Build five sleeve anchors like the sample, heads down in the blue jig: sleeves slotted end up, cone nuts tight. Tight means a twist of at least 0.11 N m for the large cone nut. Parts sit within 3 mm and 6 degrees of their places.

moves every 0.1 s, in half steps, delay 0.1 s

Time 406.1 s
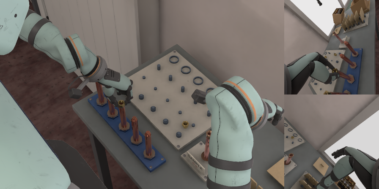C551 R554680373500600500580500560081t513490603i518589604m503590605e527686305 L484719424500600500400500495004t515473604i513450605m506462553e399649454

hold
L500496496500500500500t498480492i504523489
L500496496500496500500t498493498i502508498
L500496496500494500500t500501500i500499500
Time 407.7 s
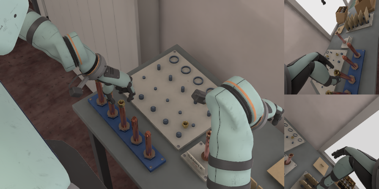C551 R554680373500600500580500560081t513490603i518589604m503590605e527686305 L484716423500600500401500489017t513481604i513440606m505464562e399649454

Le492518491
Le479540479
Le473554469
L499498498e475560464
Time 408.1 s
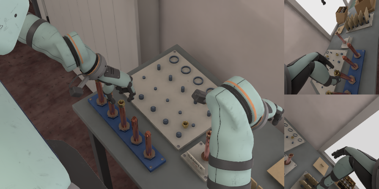C551 R554680373500600500580500560081t513490603i518589604m503590605e527686305 L485716423500600500401500489017t513481604i513440606m505464562e396653452

L499498498502498499500e477562458
Le481554462
hold
hold
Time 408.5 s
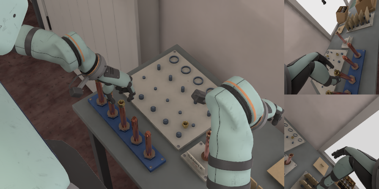C551 R554680373500600500580500560081t513490603i518589604m503590605e527686305 L484716424500600500401500488017t513481604i513440606m505464562e391665444

hold
L503484496500502500500
L510474497500506500500
L530476497500514500500
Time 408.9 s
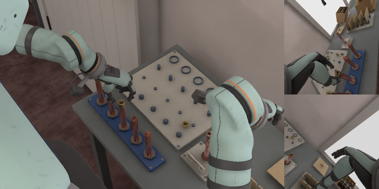C551 R554680373500600500580500560081t513490603i518589604m503590605e527686305 L485714423500600500401500489017t513481604i513440606m505464562e391665444

L552484498500524500500
L570500498500530500500
L578520495500534500500
L578532495500536500500e579516497
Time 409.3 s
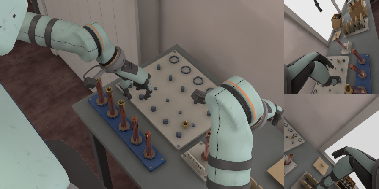C551 R554680373500600500580500560081t513490603i518589604m503590605e527686305 L497713423500600500400500508017t513481604i513440606m505464562e402664448

L574538497500536500500
L571542497502536499500
L569546496501536497500
L564550496500534500500
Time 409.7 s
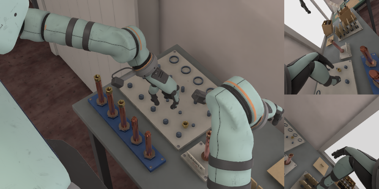C551 R554680373500600500580500560081t513490603i518589604m503590605e527686305 L514723423499600500406499535017t513481604i513440606m505464562e420667446

L560552496500532500500
L545546498501524497500
L524538498502512499500
L508526498502504499500
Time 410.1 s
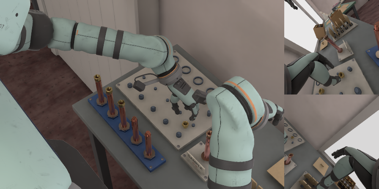C551 R554680373500600500580500560081t513490603i518589604m503590605e527686305 L526734423500600499416500554017t513481604i513440606m505464562e437670441

L502514499
L497506499
hold
hold
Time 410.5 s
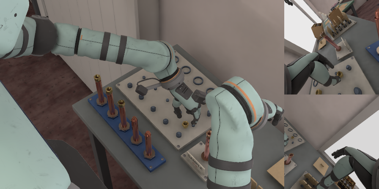C551 R554680373500600500580500560081t513490603i518589604m503590605e527686305 L526738423500600500416500555017t513481604i513440606m505464562e439672438

hold
L500502500500492500500
L499508498500484500500
L499516498502484499500
L499522498502490499500
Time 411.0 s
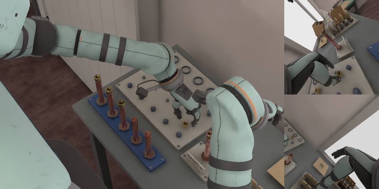C551 R554680373500600500580500560081t513490603i518589604m503590605e527686305 L527739423500600500413500549017t513481604i513440606m505464562e438672438

L499520498
L499512498500498500500
L499504498
hold
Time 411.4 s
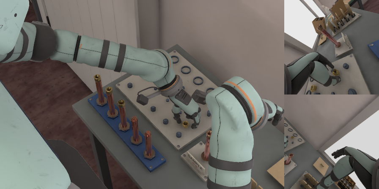C551 R554680373500600500580500560081t513490603i518589604m503590605e527686305 L527743423500600500411500545017t513481604i513440606m505464562e439674436

hold
Lt500497500i500504500
Lt500495500i500506500
Lt500495500i500506500
Lt500495500i500507500
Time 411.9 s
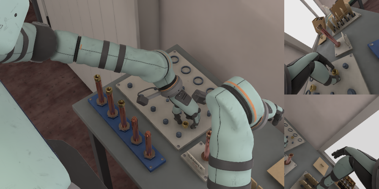C551 R554680373500600500580500560081t513490603i518589604m503590605e527686305 L527744423500600500411500545012t513478605i513444606m505464562e439675435

Lt499496500i500507500
Lt500496500i501507500
Lt500499500i500503499
Lt501495498i501506497m500500499
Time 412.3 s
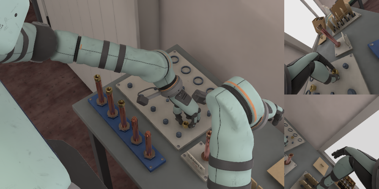C551 R554680373500600500580500560081t513490603i518589604m503590605e527686305 L527744423500600500411500545007t513476605i513449606m505464562e439675436

L499498498t501494498m500500497
Lt501492498i501507498
Lm500500497
Lm500500497
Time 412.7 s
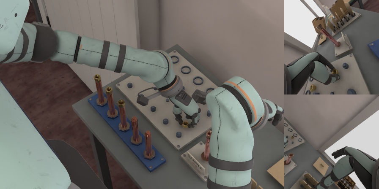C551 R554680373500600500580500560081t513490603i518589604m503590605e527686305 L527744423500600500411500545006t513475604i513450605m505463560e439675435

hold
L499494498
L499486498m500500498
L496476497500498500500
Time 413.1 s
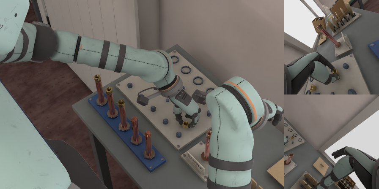C551 R554680373500600500580500560081t513490603i518589604m503590605e527686305 L527743423500600500411500545006t513475604i513450606m505463557e439674436

L491470496500488500500
L484466495500478500500
L480466493500470500500
L479468491500466500500
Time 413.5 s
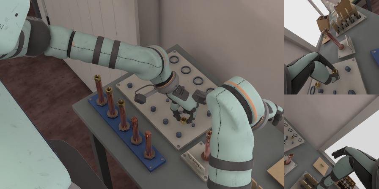C551 R554680373500600500580500560081t513490603i518589604m503590605e527686305 L524737422500600500406500534006t513475604i513450606m505463556e435673439

L477470492500464500500
L477472492500462500500
L477474492500462500500
L476472490500462500500
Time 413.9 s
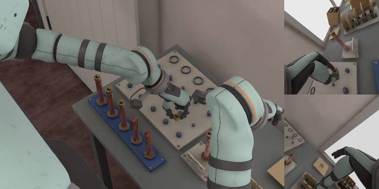C551 R554680373500600500580500560081t513490603i518589604m503590605e527686305 L520731421500600501400500507006t513475604i513450606m505463556e427675439

L476472490500462500500
L476474490500462500500
L476474490500462500500
L475474491500462500500
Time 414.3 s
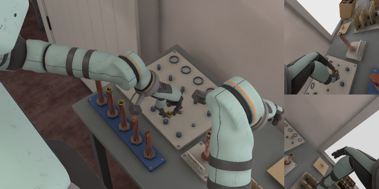C551 R554680373500600500580500560081t513490603i518589604m503590605e527686305 L515726419500600500402500478006t513475604i513450606m505463556e421681434

L474476490500462500500
L475476489500462500500
L474476490500462500500
L474476490501464502500
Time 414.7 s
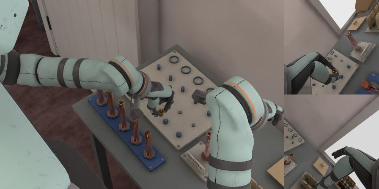C551 R554680373500600500580500560081t513490603i518589604m503590605e527686305 L509721418500600500413500451006t513475604i513450606m505463556e418686428

L474478490501464502500
L474478490502462499500
L473478488502462499500
L471478489501464502500
